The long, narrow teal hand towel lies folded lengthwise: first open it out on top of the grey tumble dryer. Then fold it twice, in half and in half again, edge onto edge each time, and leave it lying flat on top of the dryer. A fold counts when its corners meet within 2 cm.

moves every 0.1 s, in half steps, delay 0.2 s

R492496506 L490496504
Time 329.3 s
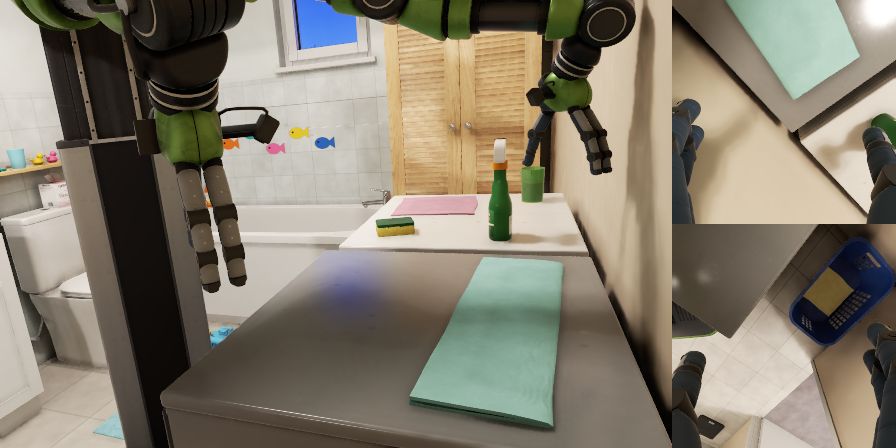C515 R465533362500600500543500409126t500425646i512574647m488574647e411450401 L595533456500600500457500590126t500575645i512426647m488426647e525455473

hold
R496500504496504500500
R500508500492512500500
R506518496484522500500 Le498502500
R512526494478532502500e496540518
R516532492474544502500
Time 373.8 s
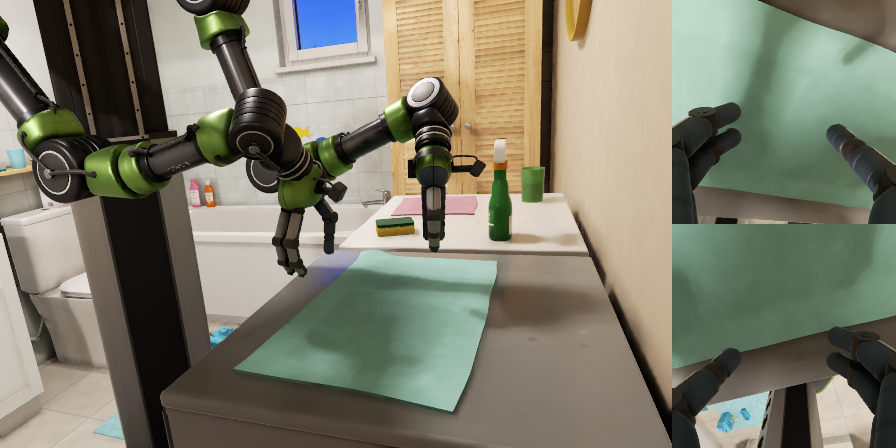C515 R487560437504600508447509416069t500456645i512543646m488543647e393516445 L539560441495600491477490403070t500544645i512457647m488457647e469528497

R523516566504474494500 L535514414492526498500
R512508540 L519508450
hold
hold
L496496500
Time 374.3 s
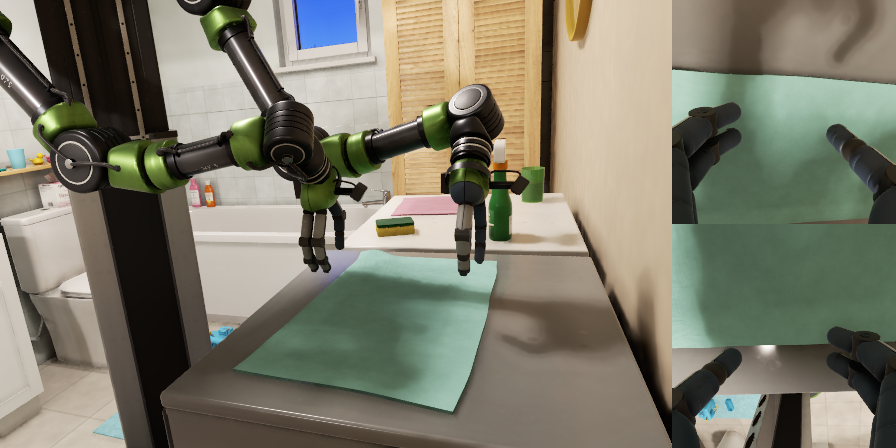C515 R492563449505599511461512409069t500456645i512543646m488543647e397514448 L546563425494599488462487409070t500544645i512457647m488457647e480522488

hold
R498502500 L498502500502500498500
R498522500494500504500 L498522500508500496500
R498546500486500506500 L496546500514502494500
R498564502482502508500 L494564500518502492500
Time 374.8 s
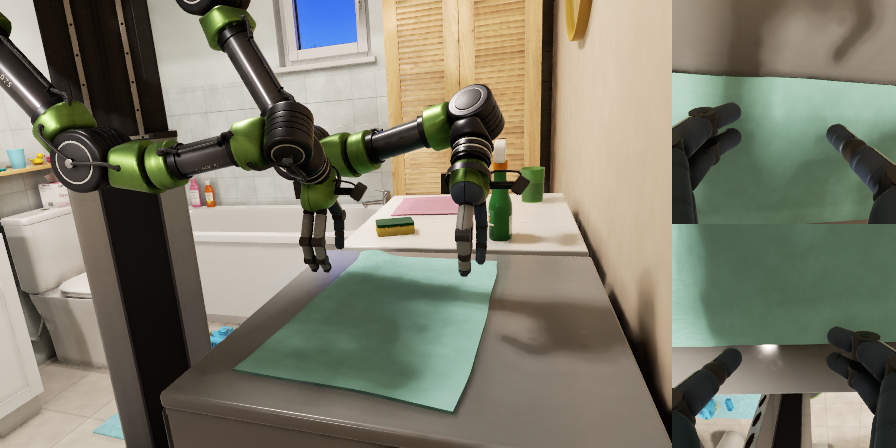C515 R492563450505599512461513409069t500456645i512543646m488543647e398513448 L546563424495599488461487409070t500544645i512457647m488457647e480522488

R498572502480502508500 L496572502520502492500
R498566502484502506500 L496566502516500492500
R496556500488500504500 L498554500512500494500
R496542500 L498540500
R496530502 L496530500
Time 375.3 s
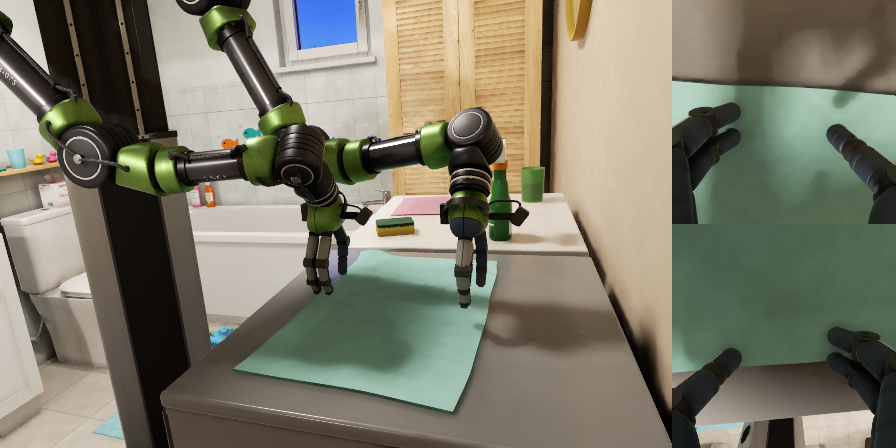C515 R492576449500600500460500408069t500456645i512543646m488543647e400512450 L546576425500600500460500408070t500544645i512457647m488457647e479522486

R496518502 L496518502
hold
hold
hold
hold
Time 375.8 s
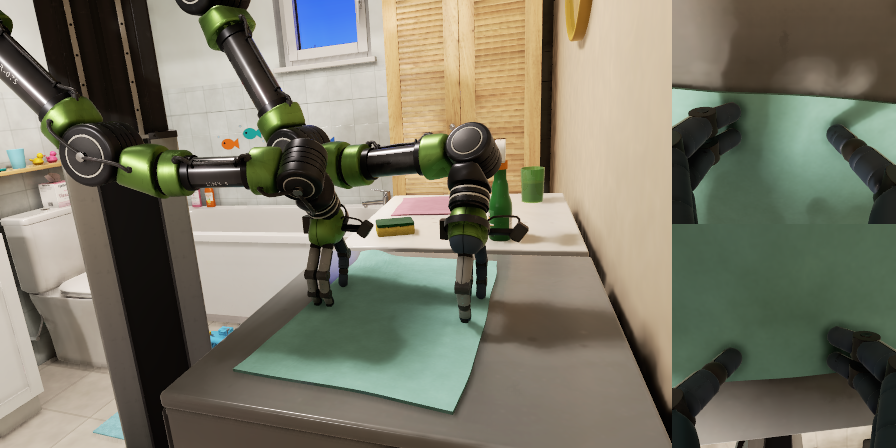C515 R492580449500600499460499408069t500456645i512543646m488543647e401512450 L546580425501600501460501408070t500544645i512457647m488457647e479522486

Rt500505500i500495500m500495500 Lt500495500i500505500m500505500
hold
Ri500495500 Lt500495500
Rt500505500i500495500m500495500 Lt500495500i500505500m500505500
Rt500505500i500495500m500495500 Lt500495500i500505500m500505500
Rt500505500i500495500m500495500 Lt500495500i500505500m500505500
Rt500505500i500495500m500495500 Lt500495500i500505500m500505500
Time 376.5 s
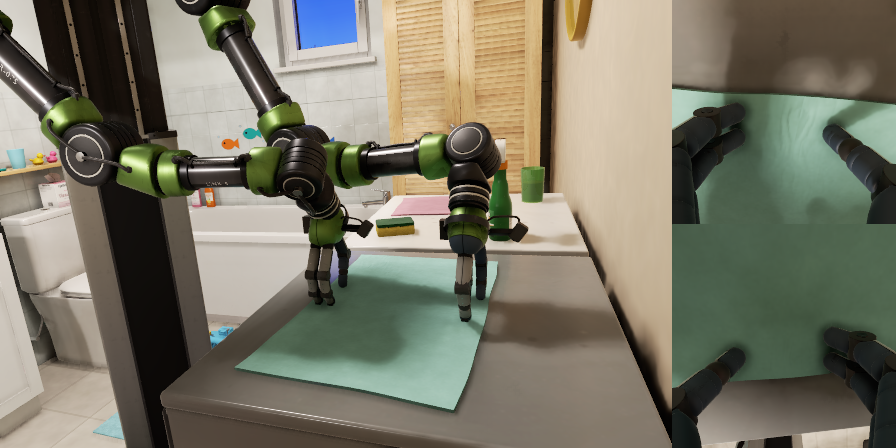C515 R492580449500600499460499408062t500460645i512539646m488539647e401511450 L546580425501600501460501408062t500540645i512461647m488461646e479522486

Rt500505500i500495500m500495500 Lt500495500i500505500m500505500
Rt500505500i500495500m500495500 Lt500495500i500505500m500505500
Rt500505500i500495500m500495500 Lt500495500i500505500m500505500
R496504500t500505500i500495500m500495500 Lt500495500i500505499m500505500
Rt500505500i500495500m500495500 Li500506499m500505500
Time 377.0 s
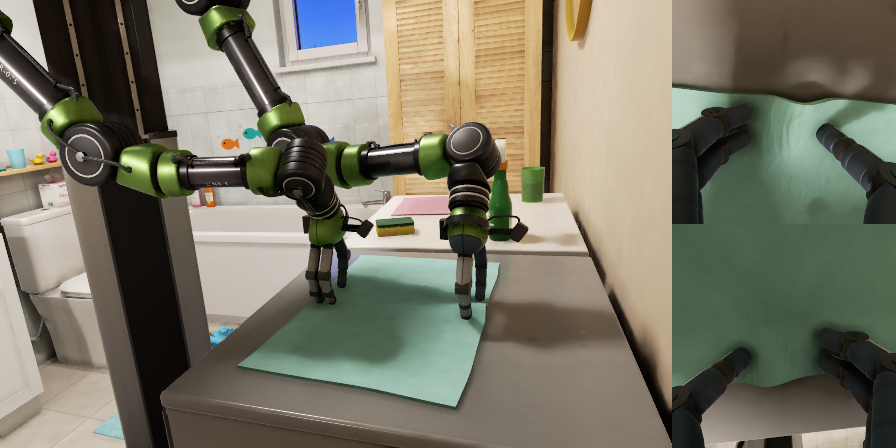C515 R492580449500600499460499408052t500465645i512534646m488534647e401511450 L546580425501600501460501408051t500535645i512467647m488467647e479522486

Rt500505500i500495500m500495500 Lt500495500i500505500m500505500
Rt500505500i500495500m500495500 Li500504500m500505500
Rt500505500i500495500m500495500 Lt500496500i500504500m500505500
Rt500505500i500495500m500495500 Lt500496500i500505500m500505500
Rt500505500i500495500m500495500 Lt500496500i500505500m500505500
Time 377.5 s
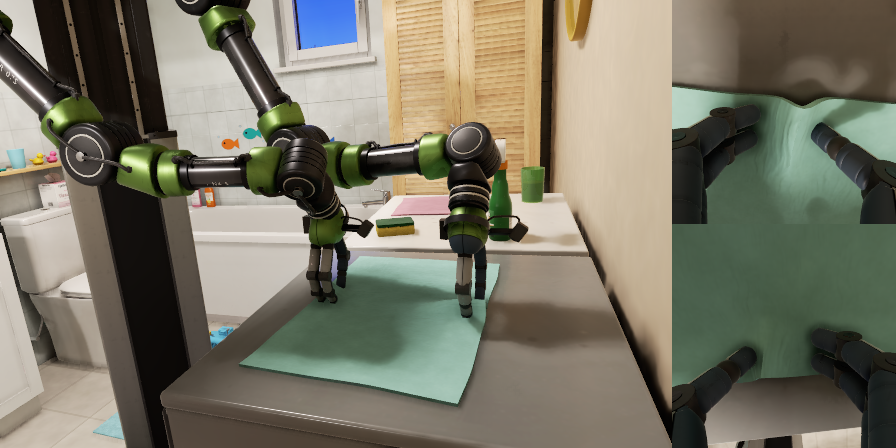C515 R492580449500600499460499408043t500469645i512529647m488529647e401511450 L546580425500600501460501408040t500530645i512473647m488472647e479522486

Rt500505500i500495500m500495500 Lt500496500i500505500m500505500
Rt500505500i500495500m500495500 Lt500496500i500505500m500505500
Rt500505500i500495500m500495500 Lt500496500i500505500m500506500
Rt500505500i500495500m500495500 Lt500496501i500505500m500506500
Rt500505500i500494500m500495500 Lt500496501i500505500m500506500
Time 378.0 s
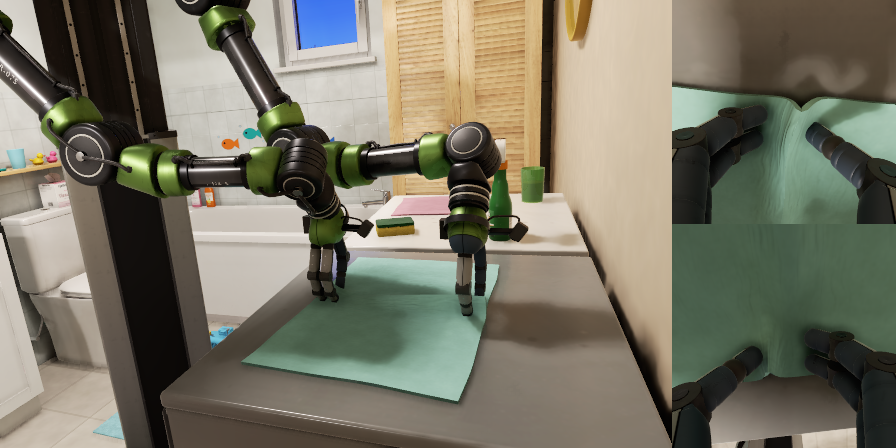C515 R492580449500600499460499408032t500474645i512524647m488524647e401511450 L546580425500600501460501408030t500525645i512479647m488476647e479522486

Rt500505500i500494500m500495500 Lt500496501i500505500m500506500
Rt500505500i500494500m500494500 Lt500495500i500505500m500506500
Rt500505500i500494500m500494500 Lt500495500i500505500m500506500
Rt500505500i500494500m500494500 Lt500494500i500505500m500506500
Rt500505500i500494500m500494500 Lt500495500i500505500m500506500
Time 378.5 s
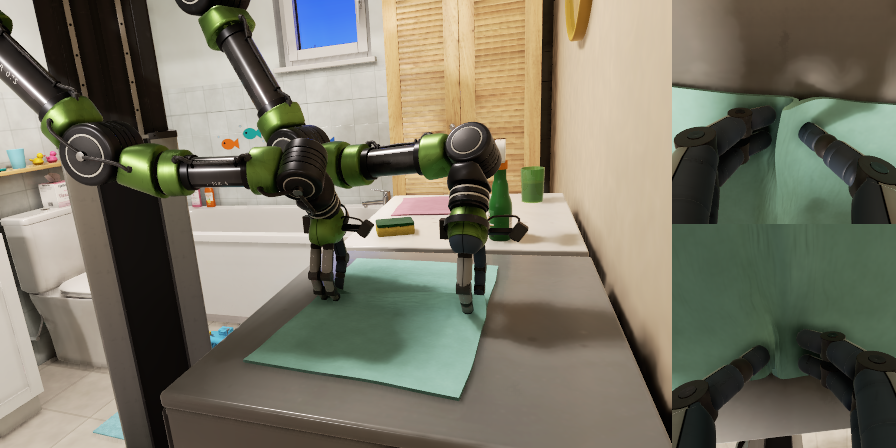C515 R492580449500600499460499408020t500480645i512518647m488518647e401511450 L546580425500600501460501408018t500519646i512486647m488484647e479522486

Rt500505500i500493500m500494500 Lt500494500i500506500m500506500
Rt500501500i500493499m500493499 Lt500499499i500506499m500507499
Ri500492499m500497499 Li500507499m500503498
Rt500500499i500492499 Li500507499m500503498
hold
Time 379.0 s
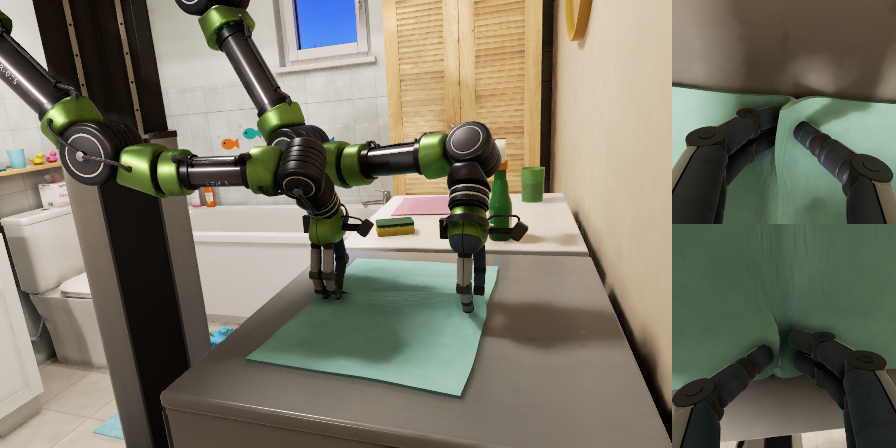C515 R492580449500600499460499408013t500483646i512511648m488515648e401511450 L546580425501600501460501408010t500516647i512491647m488487648e479522486

Ri500494500 Li500507499m500502499
Rt500502500i500498499m500497499 Lt500497499i500504498m500503499
Rt500505498i500496497m500495498 Lt500493498i500506497m500505498
Rt500509497i500493496m500492497 Lt500491497i500507496m500507498
hold
hold
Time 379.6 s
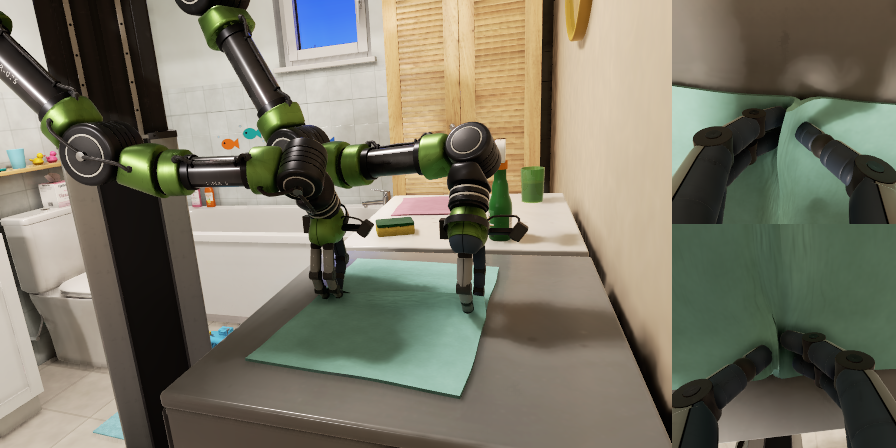C515 R492580449500600499460499408010t500482646i512506647m488514647e401511450 L546580425501600501460501408008t500517646i512494647m488490646e479522486

L498502502
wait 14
R496482500504500500500 L498480502496500502500
R494460500508500498500 L498458502494500504500
R496440500510500496500 L498438502490500504500
R496426500510500494500 L500426504490500504500
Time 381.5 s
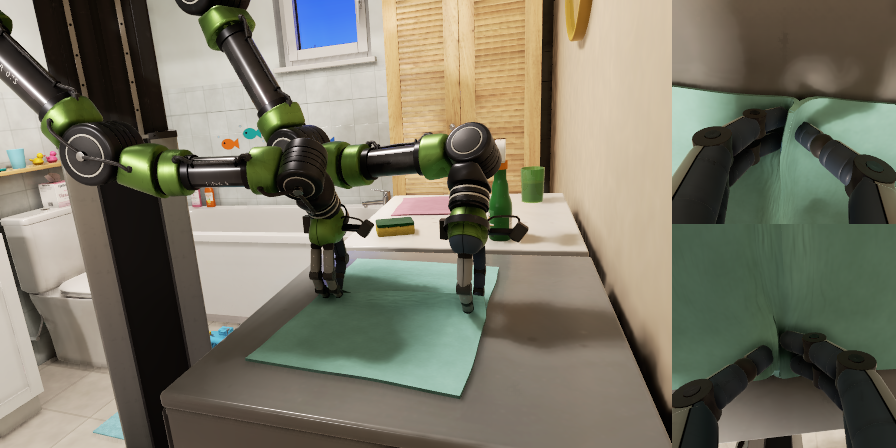C515 R492580449500600499460499408007t500484645i512505647m488511646e401511450 L546580424500600501460501408005t500516645i512495646m488493646e479522486

R500414504510498496500 L502414514490498504500
R504404510512494496500 L510402524490494504500
R514396518512490498500 L522394540490490504500
R520394526512486498500 L531394556490486504500
R522396530510482498500 L537394566492482502500
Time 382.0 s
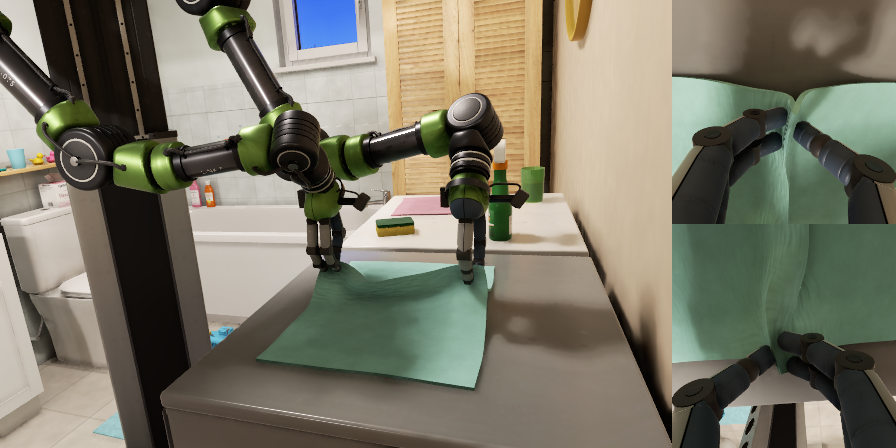C515 R492566450503600506461507408003t500485645i512503646m488509645e399513449 L547566426497600494461494408004t500515645i512496646m488493646e480522487

R524394534508482498500 L539394572492482502500
R522394534502482498500 L537392570490482502500
R522392532498482498500 L535390570490482502500
R524390532492482500500 L535390568486482500500
R524388532488482502500 L535390566486482498500
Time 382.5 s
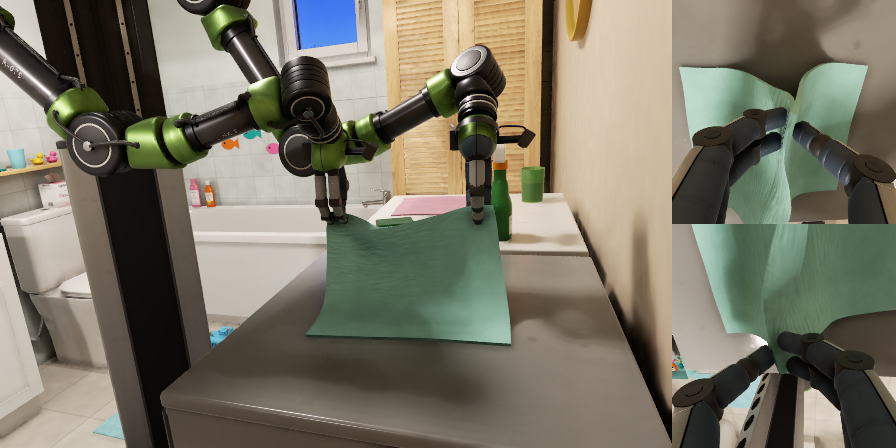C515 R497546455503599512471513405003t500485645i512503646m488509645e406507449 L554545437496599488471487405004t500515645i512496646m488493646e485521491

R524388534484484504500 L535390566482484498500
R522394534480484504500 L533394564482484498500
R514422524484488504500 L522422548
R506454514
hold
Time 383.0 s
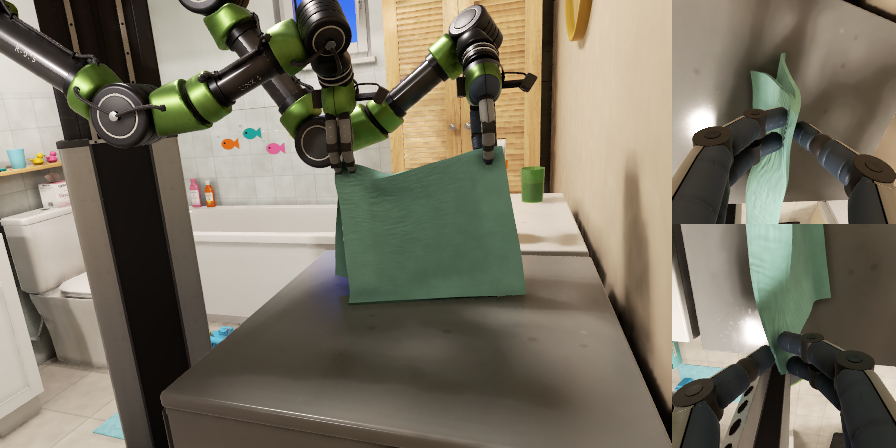C515 R502525461501600505482505402003t500485645i512504646m488509645e416496452 L561524450499597477482477404004t500515645i512496646m488493646e492517497

hold
R496496500 L496496500
hold
hold
hold
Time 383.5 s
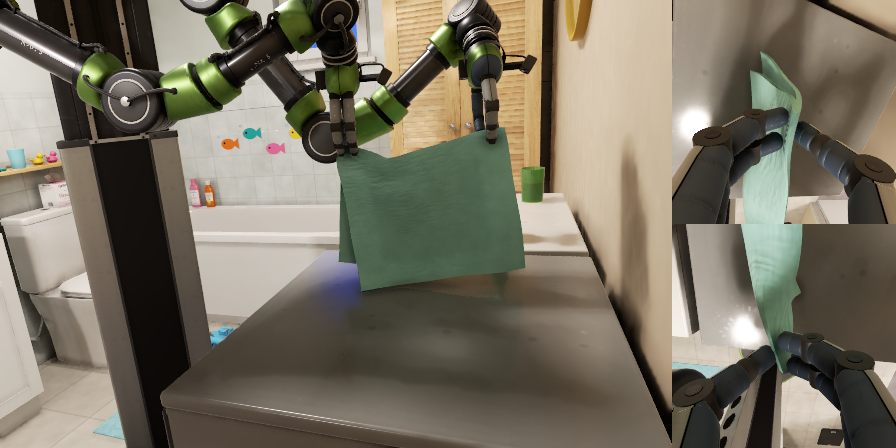C515 R503519462500600501485500401003t500485645i512504646m488509645e419492453 L563519453500597474485474404004t500515645i512496646m488493646e494516498

hold
R496498502 L496496502
hold
hold
hold
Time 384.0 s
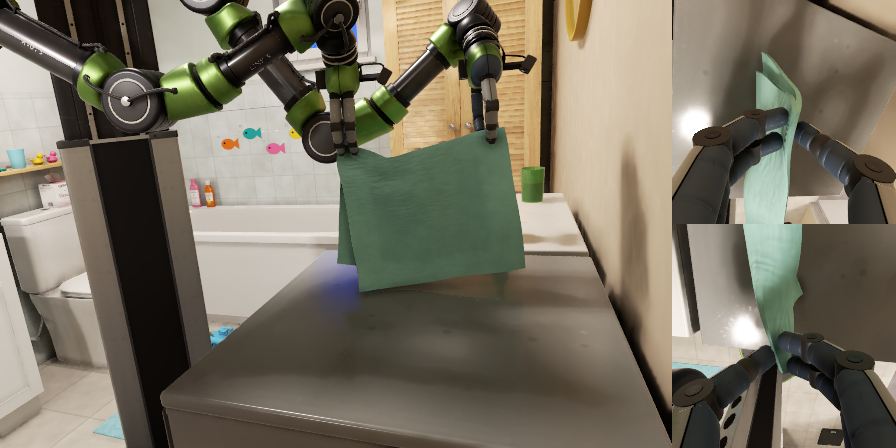C515 R503519463500600500485500401003t500485645i512504646m488509645e419492453 L563519453500597474485474404004t500515645i512496646m488493646e494516498

hold
hold
hold
hold
hold
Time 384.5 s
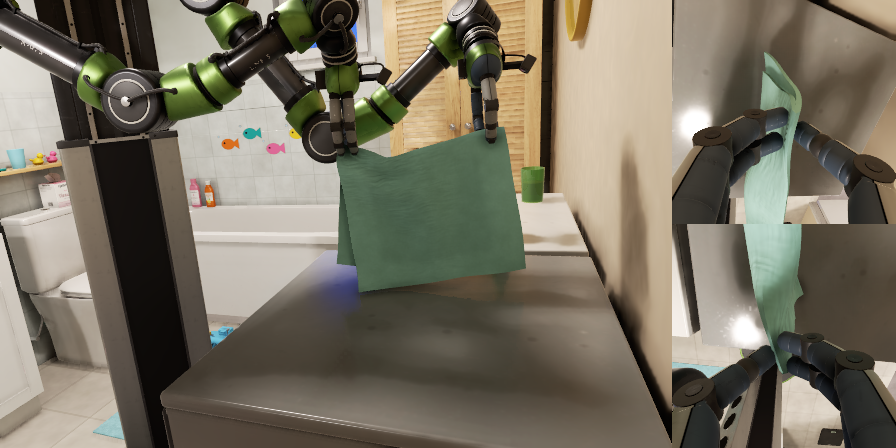C515 R503519463500600501485500401003t500485645i512504646m488509645e419492453 L563519453500597474485474405004t500515645i512496646m488493646e494516498

hold
hold
hold
hold
hold
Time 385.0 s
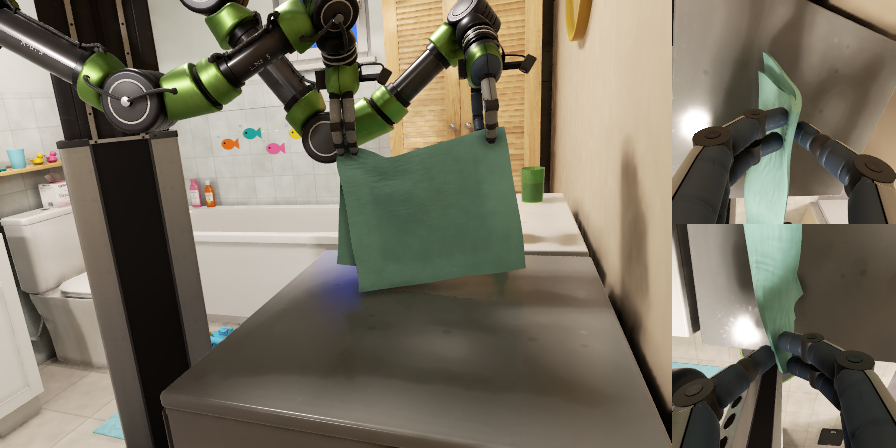C515 R503519463500600501485500401003t500485645i512504646m488509645e419492453 L563519453500597474485474404004t500515645i512496646m488493646e494516498

hold
hold
hold
hold
hold
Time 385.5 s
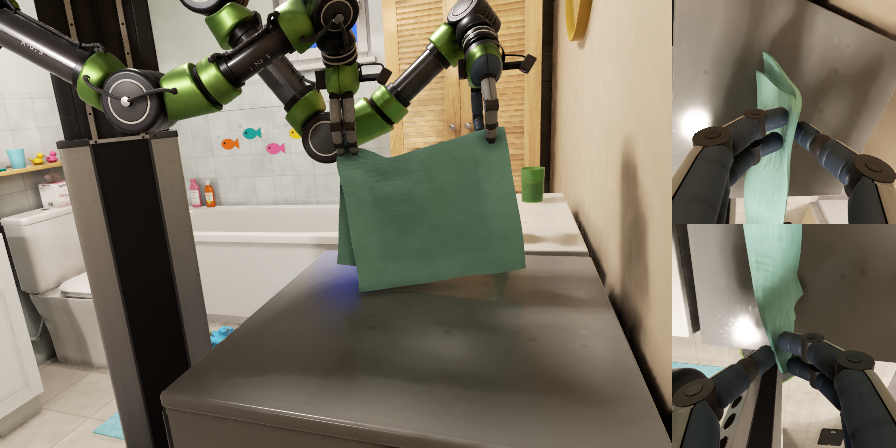C515 R503519463500600501485500401003t500485645i512504646m488509645e419492453 L563519453500597474485474404004t500515645i512496646m488493646e494516498

hold
hold
hold
hold
hold
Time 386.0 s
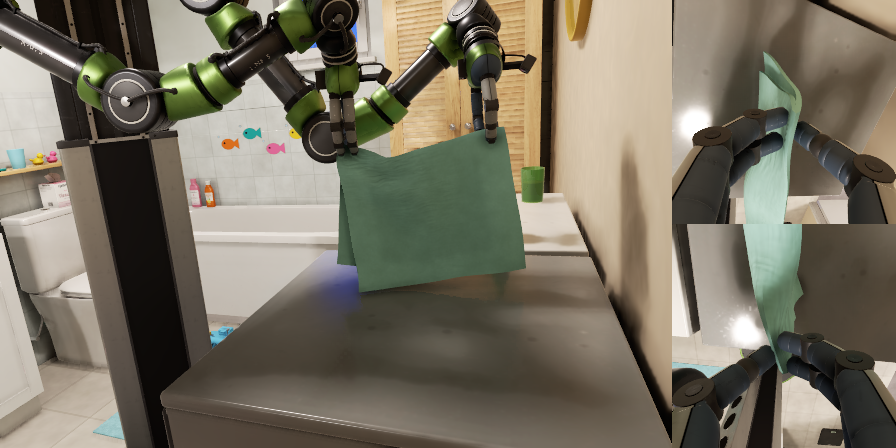C515 R503519463500600501485500401003t500485645i512504646m488509645e419492453 L563519453500597474485474404004t500515645i512496646m488493646e494516498

hold
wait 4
R494492482504500494500 L494482482506498488500
R490486462508500488500 L490466464514496478500
R485484442512500484500 L485454446518496472500
R483486432512500482500 L483452438518496476500
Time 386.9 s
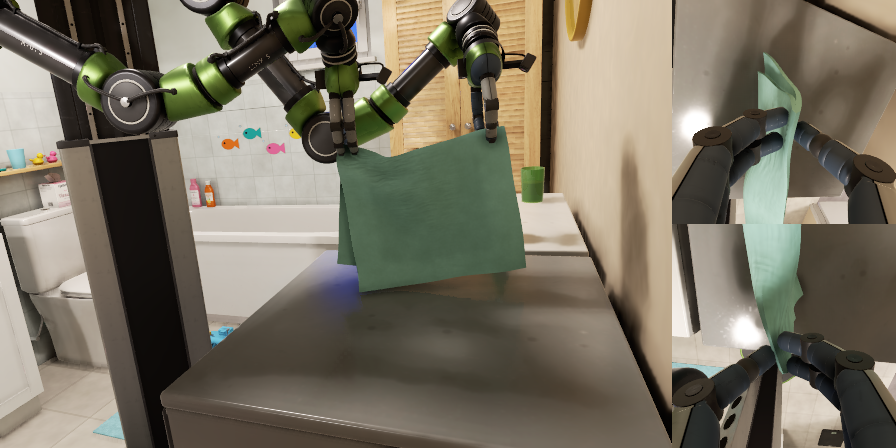C515 R503519462501600501485501401003t500485645i512504646m488509645e419492453 L563518452502597475485476404004t500515645i512496646m488493646e494516498

R485490434510500484500 L483458438512498486500
R487494440506500486500 L487466442508498496500
R489500444502500488500 L489472446504500506500
R491502448500500488500 L489476448502500510500
R492510454496500490500 L490484454502500512500
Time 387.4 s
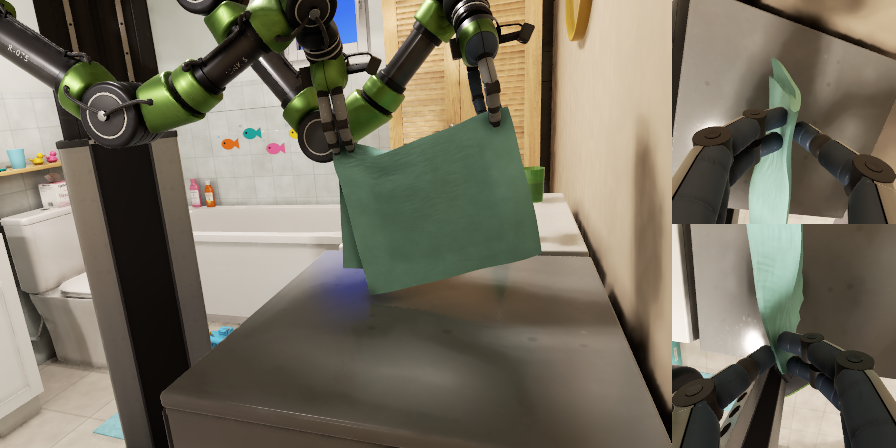C515 R501517449512599508486509401003t500485645i512504646m488509645e415497446 L561510441514598485484487402004t500515645i512495646m488493646e494515490

R492516464494502494500 L490492462504500510500
R494526478492502500500 L492506476506500506500
R496532494490500508500 L494518492508500502500
R500536510490500514500 L498526508
R502536522492500520500 L500530520
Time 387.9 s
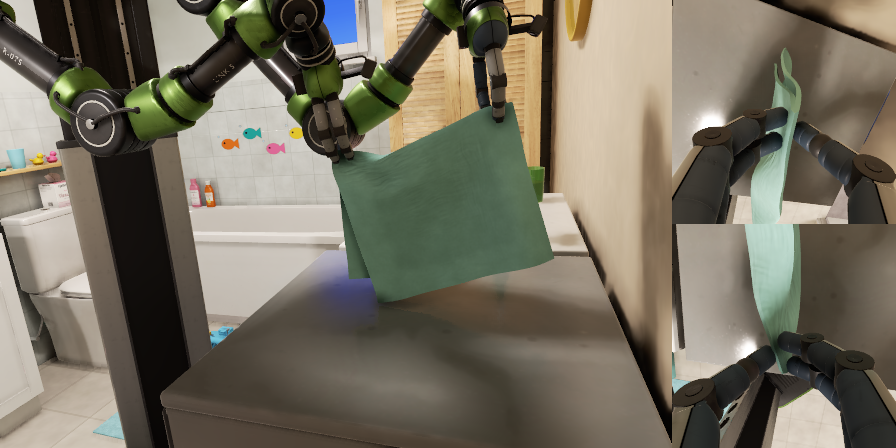C515 R501520442516599505485507401003t500485645i512504646m488509645e412499443 L560509433507599488485489402004t500515645i512495646m488493646e497511484

R504532530494500522500 L500530530
R502528532496500522500 L500526534
R500520526496500516500 L500518526
hold
hold
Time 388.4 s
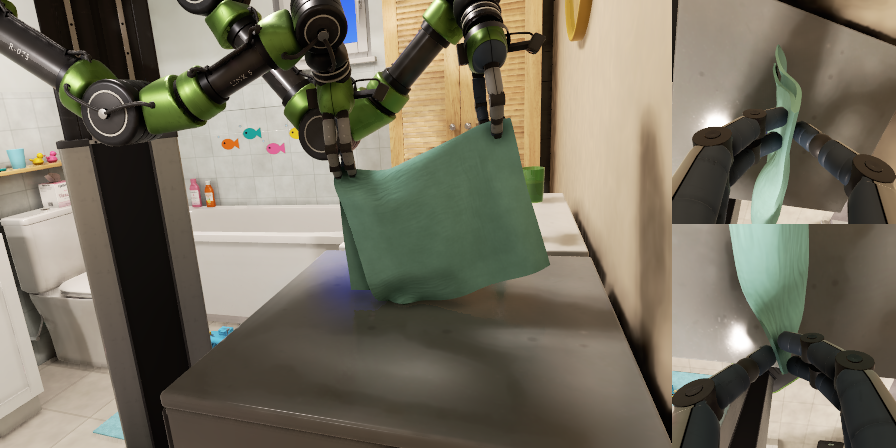C515 R501527446503600501485501401003t500486645i512504646m488509645e415496445 L560515437507599490485491401004t500515645i512495646m488492646e495513486

L496498502
hold
hold
hold
hold
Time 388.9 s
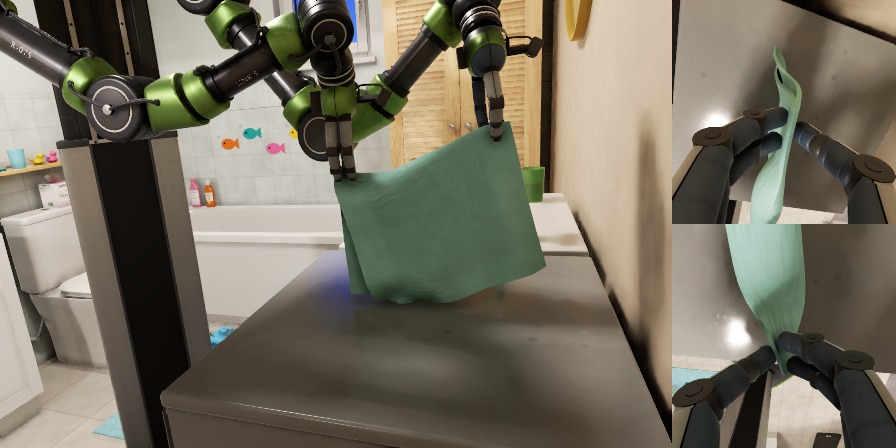C515 R501528447500600500485500401003t500486645i512504646m488509646e416495446 L560516438507599490485491402004t500515645i512495646m488492646e495514487

hold
hold
hold
hold
hold
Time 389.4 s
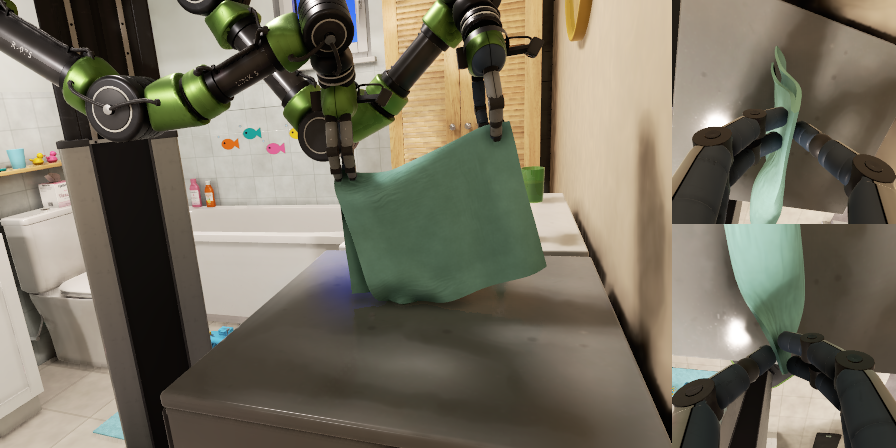C515 R501528447500600500485500401003t500486645i512504646m488509645e416495446 L560516438507599490485491402004t500515645i512495646m488492646e495514487

hold
hold
hold
hold
hold
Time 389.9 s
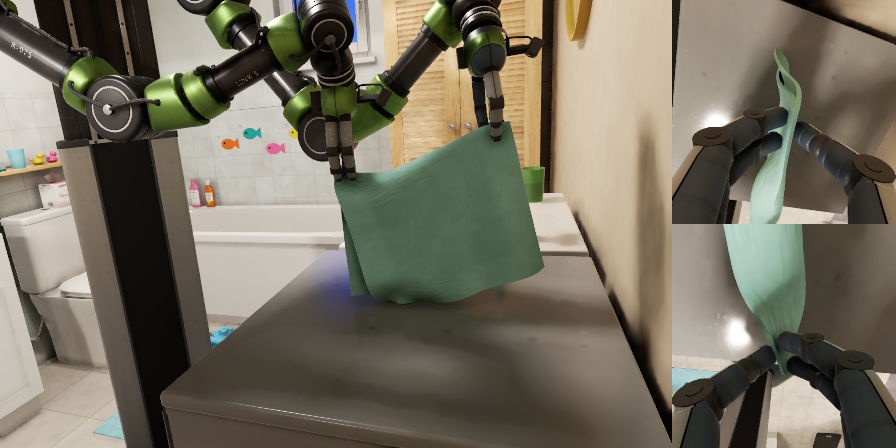C515 R501528447500600500485500401003t500486645i512504646m488509646e416495446 L560516438507599490485491402004t500515645i512495646m488492646e495514487

hold
hold
hold
hold
hold
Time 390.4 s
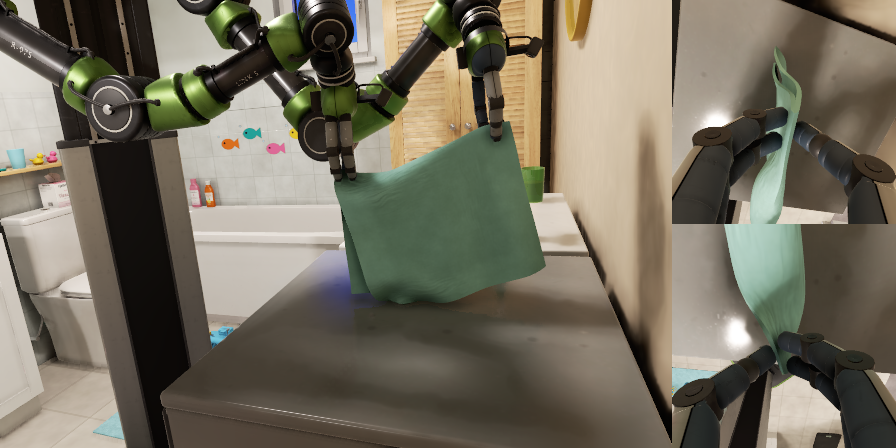C515 R501528447500600500485500401003t500486645i512504646m488509646e416495446 L560516438507599490485491402004t500515645i512495646m488492646e495514487

hold
hold
hold
hold
hold
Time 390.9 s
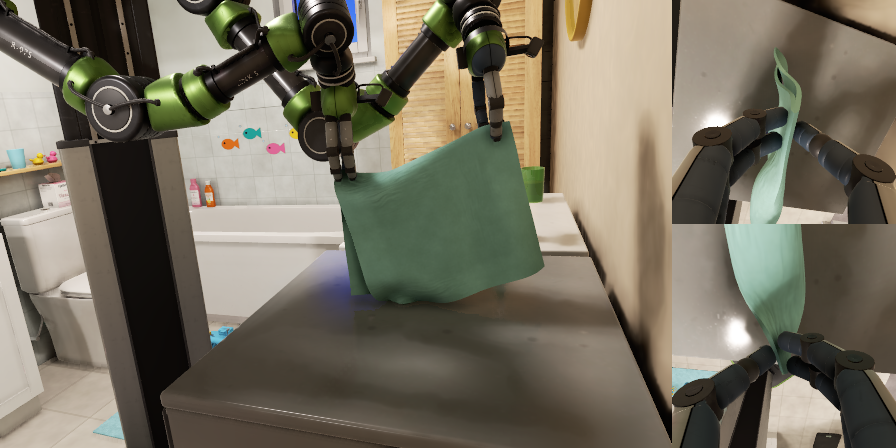C515 R501528447500600500485500401003t500486645i512504646m488509646e416495446 L560516438507599490485491402004t500515645i512495646m488492646e495514487

hold
hold
hold
hold
hold
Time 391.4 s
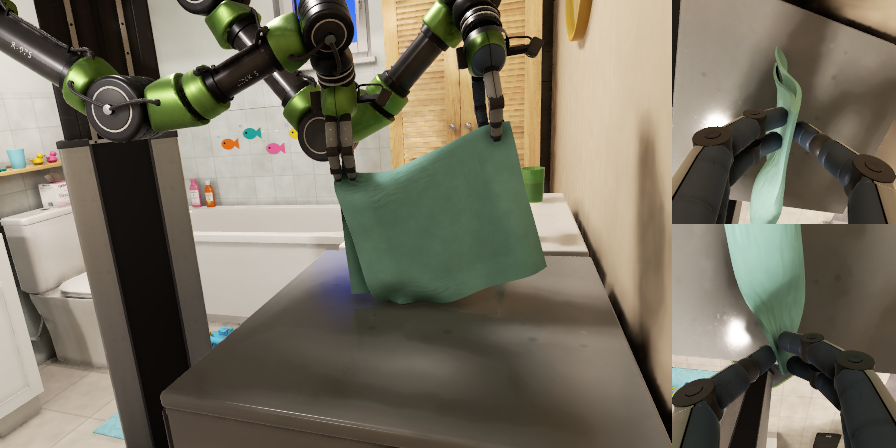C515 R501528447500600500485500401003t500486645i512504646m488509646e416495446 L560516438507599490485491402004t500515645i512495646m488492646e495514487

hold
hold
hold
hold
hold
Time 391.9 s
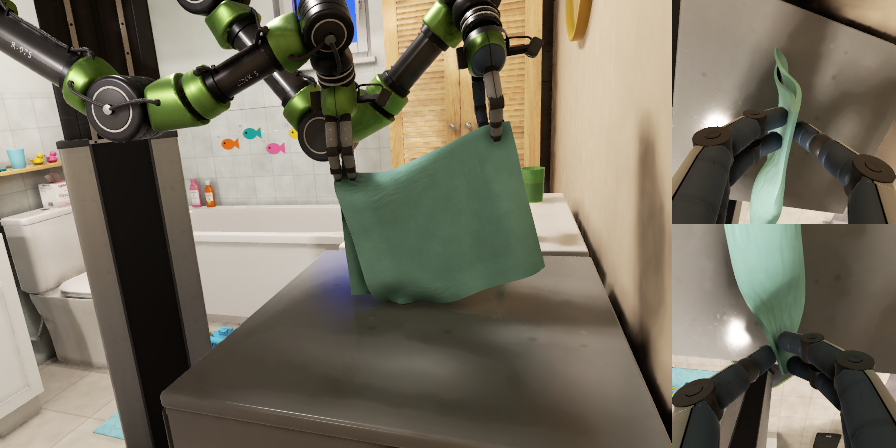C515 R501528447500600500485500401003t500486645i512504646m488509646e416495446 L560516438507599490485491402004t500515645i512495646m488492646e495514487

hold
hold
hold
hold
hold
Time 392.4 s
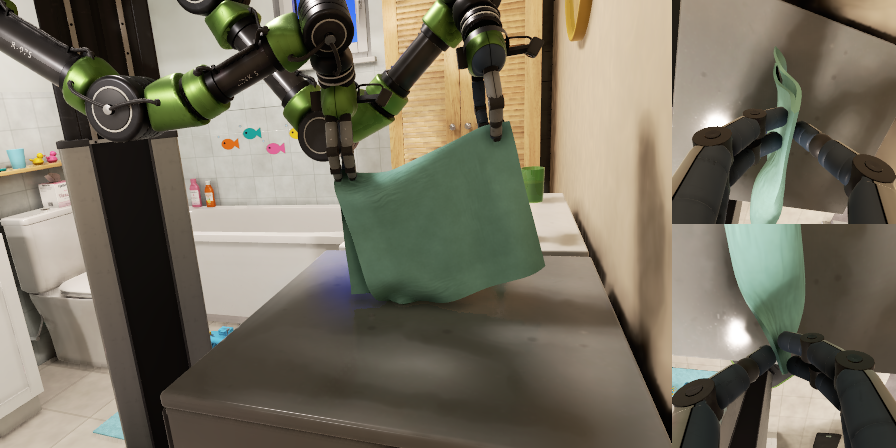C515 R501528447500600500485500401003t500486645i512504646m488509646e416495446 L560516438507599490485491402004t500515645i512495646m488492646e495514487

hold
hold
hold
hold
hold
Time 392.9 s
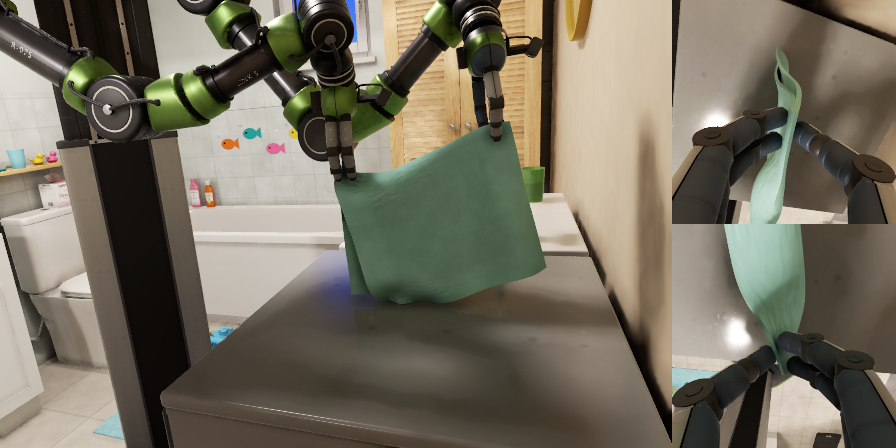C515 R501528447500600500485500401003t500486645i512504646m488509646e416495446 L560516438507599490485491402004t500515645i512495646m488492646e495514487

hold
hold
hold
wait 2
R492486474510500490500 L494492474502500510500
R485474446516500478500 L491484446504502518500
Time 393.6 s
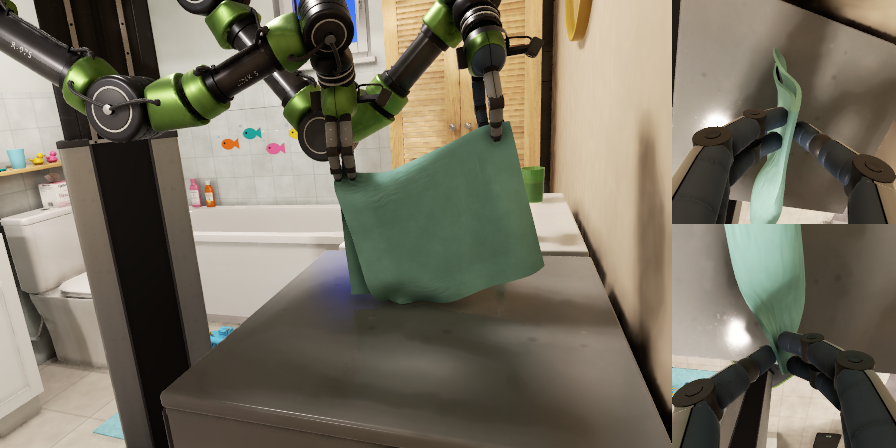C515 R501528447500600500485500401003t500486645i512504646m488509646e416495446 L560516438507599490485491402004t500515645i512495646m488492646e495514487

R481460418514500466500 L487468420506502512500
R477452410506500458500 L483454408510500502500
R479444416500500458500 L483444414508500494500
R481446432496502464500 L485444432
R490466470492502482500 L492466470
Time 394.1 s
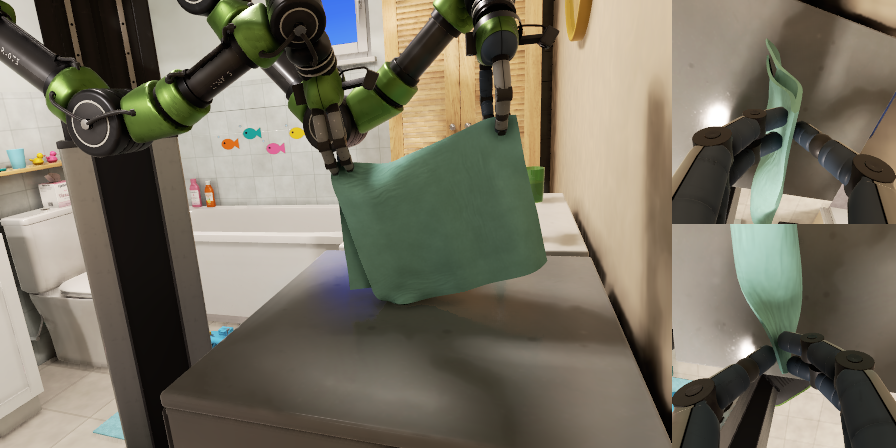C515 R500522435518598506486508401003t500486645i512504646m488509645e411499440 L559512426502600494485494401004t500515645i512495646m488492646e498509481

R498496508490502500500 L498496510498500500500
R507528550494500520500 L504528548494500506500
R513548574498498534500 L511548574492500508500
R515554586498500542500 L511556586496500500500
R513552586496500544500 L507552584500500488500
